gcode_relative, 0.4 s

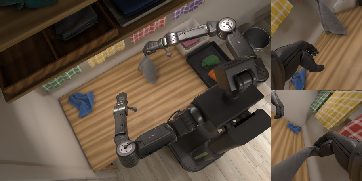R 577 118 1091, 19 32 -93, 48 80 38, 0, tips 13 40 101, 19 47 105, 3 46 104, -11 41 103, -24 44 92. L 420 386 988, 9 -5 -99, -90 42 -10, 42, tips 12 -12 104, 18 -67 105, 3 -67 105, -10 -67 102, -23 -69 92. Base. Camera -59 452 2288, 36 -11 -93, -52 -85 -10

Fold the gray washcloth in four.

T1 G91 G1 X-28.5 Y-18.5 Z-32.6 A-2.0 B1.5 C-4.7 S0.0
